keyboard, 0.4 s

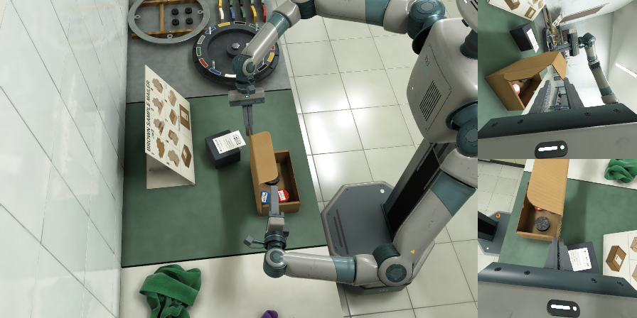R 34 1397 1001, 8 86 -51, -99 2 -12, 2. L 111 1336 703, 3 16 99, 5 -99 16, 34. Base. Camera 2399, 0 85 53, 100 0 0

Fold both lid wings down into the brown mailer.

R> x1 L> a11 r1 s17 k16 e17 j28
